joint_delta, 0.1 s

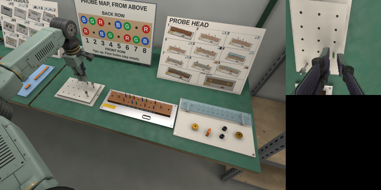R joints -71 101 89 76 80 94 80, 733 326 72, 0 0 -100, 100 9 0, 15. Torso joints 585. Base. Camera 280 -122 621, 60 20 -77, 30 -95 -1

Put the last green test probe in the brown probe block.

R499496503503504495499500 B500500500
